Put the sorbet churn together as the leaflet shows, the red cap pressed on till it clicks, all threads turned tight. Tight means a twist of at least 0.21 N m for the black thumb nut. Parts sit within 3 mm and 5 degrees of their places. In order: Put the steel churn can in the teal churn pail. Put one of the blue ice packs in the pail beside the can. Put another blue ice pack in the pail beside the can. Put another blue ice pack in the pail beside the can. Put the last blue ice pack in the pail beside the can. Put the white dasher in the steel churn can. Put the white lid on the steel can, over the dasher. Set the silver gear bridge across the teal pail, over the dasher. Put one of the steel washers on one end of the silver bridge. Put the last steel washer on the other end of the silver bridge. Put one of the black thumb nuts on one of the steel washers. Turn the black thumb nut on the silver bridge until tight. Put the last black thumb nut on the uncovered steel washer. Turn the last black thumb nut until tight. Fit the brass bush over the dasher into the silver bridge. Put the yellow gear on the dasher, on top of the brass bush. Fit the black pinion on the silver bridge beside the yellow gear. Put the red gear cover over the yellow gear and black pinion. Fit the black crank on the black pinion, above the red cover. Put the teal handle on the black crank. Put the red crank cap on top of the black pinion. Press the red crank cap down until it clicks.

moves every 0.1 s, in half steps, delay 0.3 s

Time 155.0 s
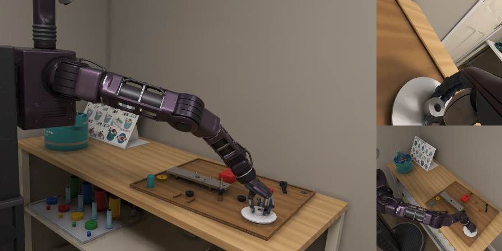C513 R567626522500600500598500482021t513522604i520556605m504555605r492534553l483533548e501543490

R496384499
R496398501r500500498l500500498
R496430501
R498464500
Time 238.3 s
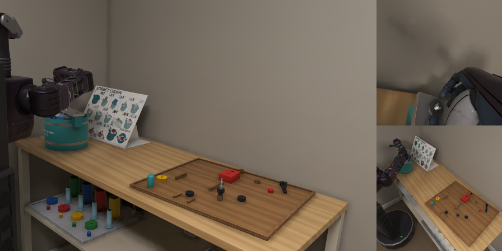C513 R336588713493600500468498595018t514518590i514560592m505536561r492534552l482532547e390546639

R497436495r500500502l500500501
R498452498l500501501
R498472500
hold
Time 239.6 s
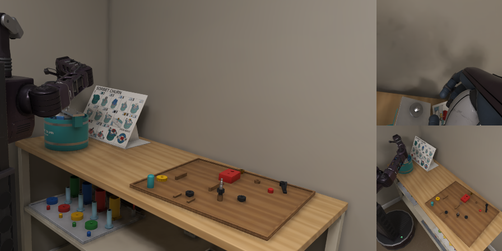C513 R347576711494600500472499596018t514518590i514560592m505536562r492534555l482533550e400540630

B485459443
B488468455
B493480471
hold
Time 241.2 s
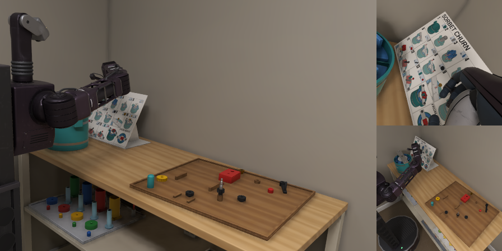C513 R411576683493600502501498600018t514518590i514561592m505536562r492534555l482533550e440540595

R614540416496544499500e581494428
R614542416496544499500
R614544414496546499500
R614542414494546499500
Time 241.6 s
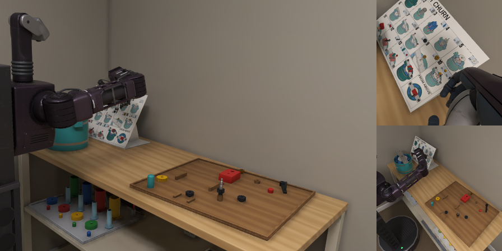C513 R430583669494600502526499597019t514517590i514561591m505536562r492534555l482533550e458539582

R614542414494546499500e550512428
R614542414496544497500e545510427
R614540416496544497500
R614540416496544497500
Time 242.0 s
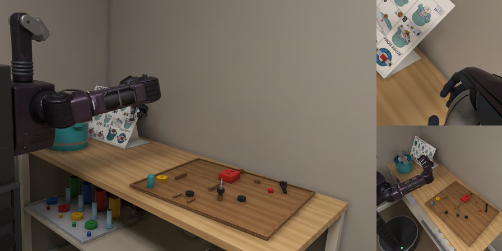C513 R453591653495600502554501584019t514517590i514561591m505536562r492534555l482533550e470542567

R614542416496546497500
R614542416498546498500
R614542416498546498500e520520439
R614540416498544498500e515514444
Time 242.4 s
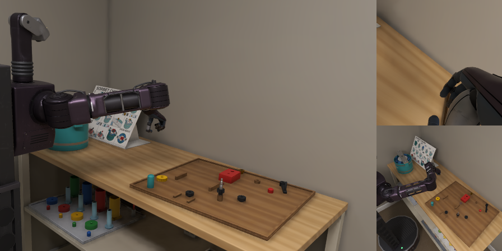C513 R476600636496600501576502564019t514517590i514561591m505536562r492534555l482533550e477546553

R614540416496544497500
R614540416496544497500
R614540416498546498500
R614540416498546498500e505522476
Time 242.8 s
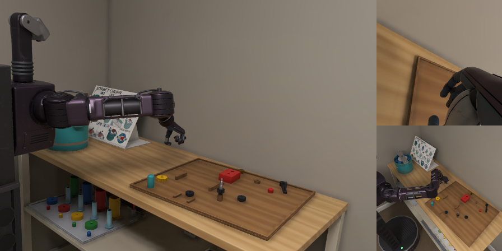C513 R499608620498600501592502538019t514517590i514561591m505536562r492534555l482533550e481550542

R614540416498544498500e503520486
R609538419498542498500e500518498
R602538426499540496500
R578536442499532496500
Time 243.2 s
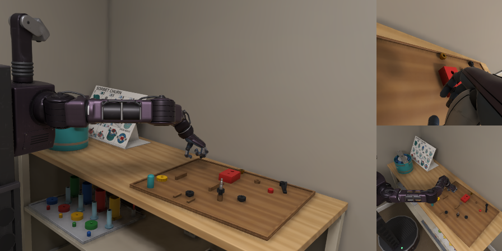C513 R522616603498600500600502508019t514517590i514561591m505536562r492534555l482533550e482555537

R552534463500522498500
R523522484500510498500
R505508495
hold
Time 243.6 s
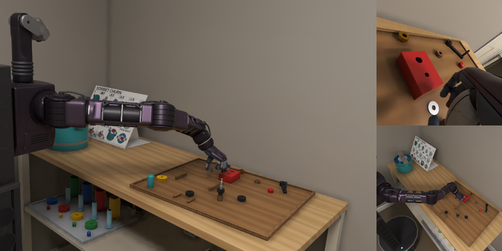C513 R540624590500600500599500484019t514517590i514561591m505536562r492534555l482533550e481560539

hold
hold
hold
hold
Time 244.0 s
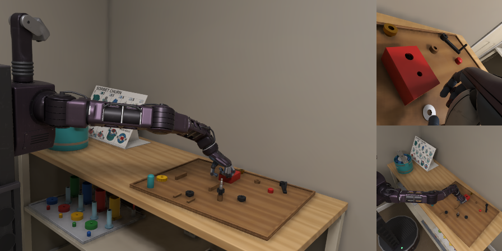C513 R542626589500600500598500481019t514517590i514561591m505536562r492534555l482533550e481560540

R496498501
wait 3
R498512500
R498526500
R498534500
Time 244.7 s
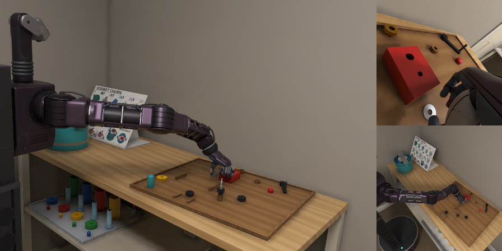C513 R542626589500600500598500481019t514517590i514561591m505536562r492534555l482533550e481560540

R498532500
R498518498
R496506499
hold
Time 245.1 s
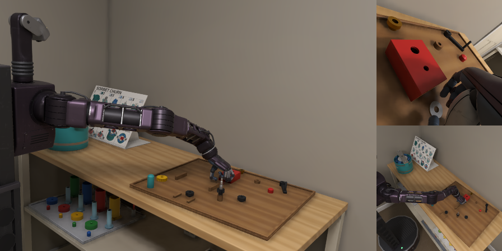C513 R542632589500600500598500481019t514517590i514561591m505536562r492534555l482533550e480564542

Ri499501501
hold
R498500498
hold
R499500496
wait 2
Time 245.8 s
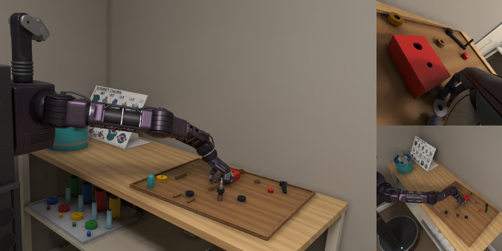C513 R542633589500600500598500481019t514517590i514561591m505536562r492534555l482533550e480564542

hold
Rt500505500i500496501
hold
Ri500495500
Ri500495500
Rt500501500i500495500
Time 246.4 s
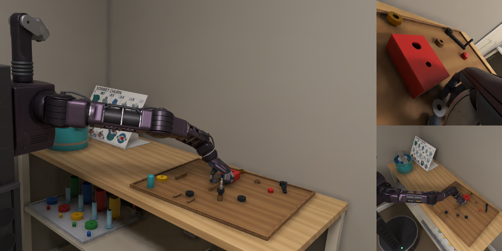C513 R542633588500600500598500481015t514520590i514559591m505536562r492534555l482533550e480564542

Rt500498500i501495500
Rt500496500i500498500
Rt500501499
Rt500504499i500498499m500500498r500500497l501500498
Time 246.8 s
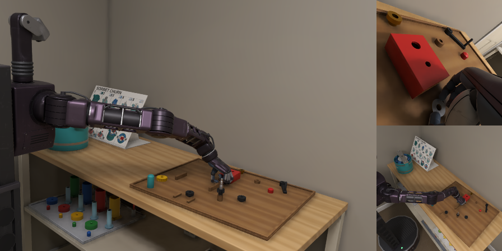C513 R542633588500600500598500481011t514522590i515554591m505536562r492534555l482533550e480564541

Rt501506499i501497499m500500497
R498494500
R498486500m500500497r500500498l500500498
R498480500t500503499i500495498m500500497r500500498l500500498
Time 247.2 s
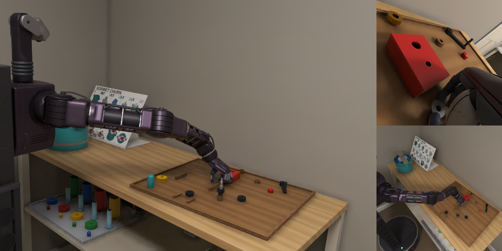C513 R542633588500600500598500481010t514522590i515554591m505536561r492534553l482533549e480564542

R498474500t500504499r500500498
R498478498
Ri501495498m500500498r500500498l500500498
hold
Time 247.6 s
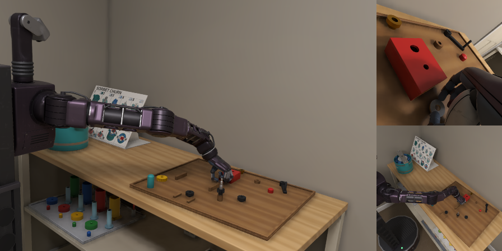C513 R542630588500600500598500481010t515522591i515554591m505536557r492534551l482533546e481563540

hold
Rm500501499r500501499l501499500
hold
hold
hold
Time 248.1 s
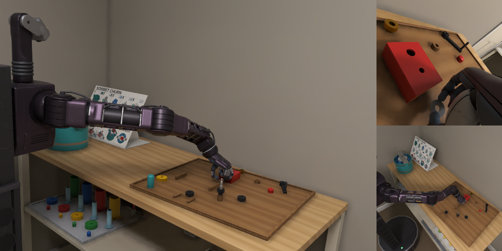C513 R542629588500600500598500481010t515522591i515554591m505537554r492535549l483532545e481562540

Rl501500501
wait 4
R482480507500496500500
R462462517500488500500
R428454533500476502500e506466469
R400458546499464504500e506468471
R379462556499456504500e501470474
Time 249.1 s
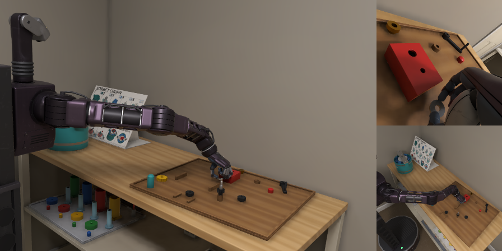C513 R539626590500600500599500485010t515522591i515554591m505537555r492535549l483532545e481560538

R372462561499454504500e501476486
R370464561497454504500e500482502
R368462562497454504500e498482508
R368462562499454506500e498482522
